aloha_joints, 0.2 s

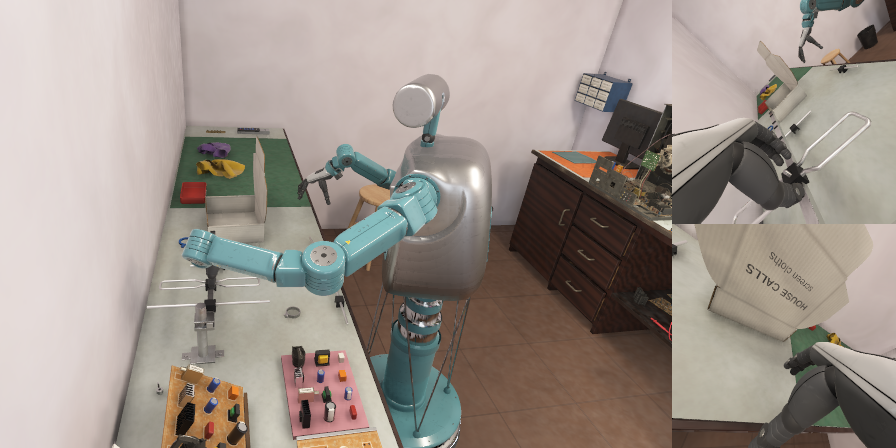R joints 25 39 -14 123 28 -88 30, 492 -282 102, 0 0 -100, 100 0 0, 96, tips 15 -12 123, 21 106 124, 4 106 125. L joints 66 60 -51 65 114 -73 -69, 556 398 144, 7 -13 -99, -46 88 -15, 38, tips 15 -21 124, 21 -73 126, 4 -74 126. Torso joints 262. Base. Camera 22 1313 886, 20 -86 -47, -96 -27 9
[1.157, 1.051, -0.892, 1.137, 1.988, -1.266, -1.211, 0.39, 0.015, -0.021, 0.124, 0.021, -0.073, 0.126, 0.004, -0.074, 0.126, 0.432, 0.680, -0.251, 2.138, 0.494, -1.532, 0.525, 1.00, 0.015, -0.012, 0.123, 0.021, 0.106, 0.124, 0.004, 0.106, 0.125, 0.262, 0.000, 0.000, 0.000]

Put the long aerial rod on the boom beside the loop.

[1.174, 1.064, -0.884, 1.162, 1.987, -1.291, -1.198, 0.39, 0.015, -0.021, 0.124, 0.021, -0.073, 0.126, 0.004, -0.074, 0.126, 0.432, 0.680, -0.251, 2.139, 0.494, -1.532, 0.525, 1.00, 0.015, -0.012, 0.123, 0.021, 0.106, 0.124, 0.004, 0.106, 0.125, 0.262, 0.000, 0.000, 0.000]
